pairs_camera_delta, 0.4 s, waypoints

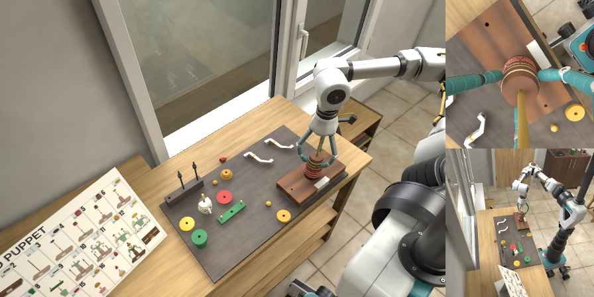R 311 33 1004, 8 65 75, -46 69 -55, 52, tips 0 -32 199, 29 17 200, -27 16 199. Base. Camera 950, -7 -64 -76

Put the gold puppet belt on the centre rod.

position x=-4 y=-35 z=-40 grip=+1 index index_x=-1 index_y=+0 index_z=+0 middle middle_x=-1 middle_y=+1 middle_z=+0 | base forward=+0 left=+0 turn_left=+0.0
